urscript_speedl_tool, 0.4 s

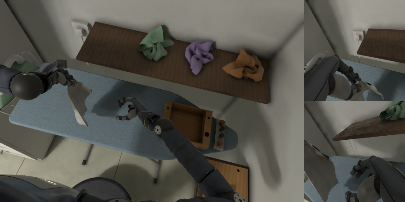R -84 772 359, -85 53 1, 1 0 100, 40, tips 15 19 124, 24 74 126, 6 74 125, -10 40 66, -22 39 59. L -257 650 418, 39 91 17, 45 -3 -89, 0, tips 15 -34 125, 23 -48 125, 7 -46 125, -10 -43 56, -22 -42 51. Base. Camera 1833, 6 88 47, 100 -7 0

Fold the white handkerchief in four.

speedl(in_tool([0.000, 0.000, 0.000, 0.00, 0.00, 0.00]), a=5) # right
rq_move(149) # right
set_thumb([0.000, 0.000, 0.000]) # right
set_index([0.000, 0.000, 0.000]) # right
set_middle([0.000, 0.000, 0.000]) # right
set_ring([0.000, 0.000, 0.000]) # right
set_little([0.000, 0.000, 0.000]) # right
speedl(in_tool([0.004, 0.002, 0.002, -0.13, 0.68, 0.11]), a=5) # left
rq_move(255) # left
set_thumb([0.000, 0.000, 0.000]) # left
set_index([0.000, 0.000, 0.000]) # left
set_middle([0.000, 0.000, 0.000]) # left
set_ring([0.000, 0.000, 0.000]) # left
set_little([0.000, 0.000, 0.000]) # left
set_base([0.000, 0.000, 0.000])
